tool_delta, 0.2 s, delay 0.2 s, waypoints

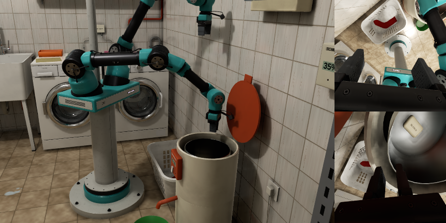R 275 644 1518, 0 100 1, -41 1 -91, 24. L 224 129 1769, 0 100 0, -45 0 -89, 94. Camera 1302, 0 34 94, 100 -1 0

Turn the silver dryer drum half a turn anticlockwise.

R503497506500501500500 L500500500
